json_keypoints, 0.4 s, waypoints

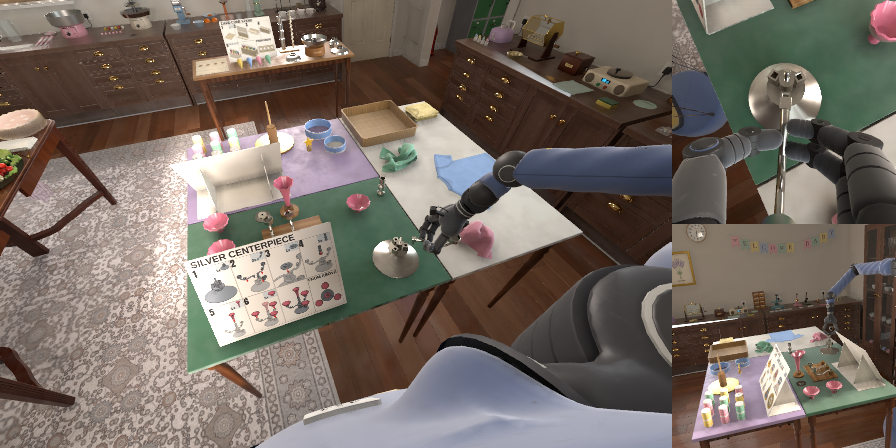R 524 -566 125, 22 33 -92, 83 -56 -1, 3, tips 0 -13 158, 15 12 160, -15 12 160. Base. Head -24 49. Camera 122 -68 892, 60 -25 -76, -41 -91 -2
{"arm": {"points": [497.8, -605.5, 234.7, 514.3, -559.1, 124.7, 533.2, -572.0, 124.5], "thumb": [0.0, -13.4, 158.2], "index": [15.2, 12.2, 160.2], "middle": [-15.2, 11.9, 160.0]}, "base": [0.0, 0.0, 0.000], "head": [-0.418, 0.855]}

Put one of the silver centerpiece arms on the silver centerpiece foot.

{"arm": {"points": [505.1, -596.1, 234.3, 521.0, -551.3, 123.7, 537.5, -562.6, 123.3], "thumb": [0.0, 2.4, 147.6], "index": [15.2, -1.7, 152.9], "middle": [-15.2, -3.0, 151.0]}, "base": [0.0, 0.1, 0.000]}
